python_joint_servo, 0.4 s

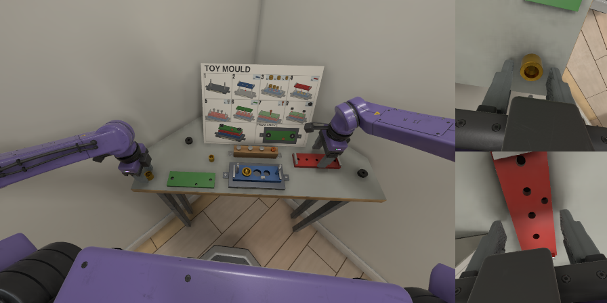R joints 116 52 46 98 82 78 -78, 516 -295 865, 0 0 -100, -100 -6 0, 71. L joints 129 82 35 128 -70 -88 -16, 382 329 850, 0 0 -100, -100 -6 0, 44. Torso joints 719. Base. Camera 121 8 1423, 56 6 -83, 11 -99 0
right.servo_j([2.027, 0.906, 0.809, 1.719, 1.426, 1.365, -1.365])
right.gripper.move(0.071)
left.servo_j([2.250, 1.429, 0.617, 2.227, -1.221, -1.544, -0.288])
left.gripper.move(0.044)
torso.move(0.719)
base.move(0.000, 0.000, 0.000)

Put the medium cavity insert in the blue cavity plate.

left.servo_j([2.250, 1.430, 0.615, 2.228, -1.223, -1.544, -0.288])
left.gripper.move(0.004)
